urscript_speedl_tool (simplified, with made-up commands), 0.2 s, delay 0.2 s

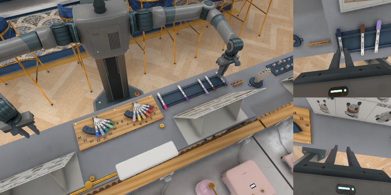R -582 953 380, 0 100 0, -92 0 -40, 38. L 506 1032 842, 0 100 0, -92 0 -38, 17. Base. Camera 1067, 1 85 53, 100 -1 0

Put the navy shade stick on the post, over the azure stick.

right: speedl(in_tool([0.000, 0.000, 0.000, 0.00, 0.00, 0.00]), a=5)
right: rq_move(180)
left: speedl(in_tool([0.001, 0.000, 0.014, 0.00, 0.00, 0.00]), a=5)
left: rq_move(221)
set_base([0.000, 0.000, 0.00])
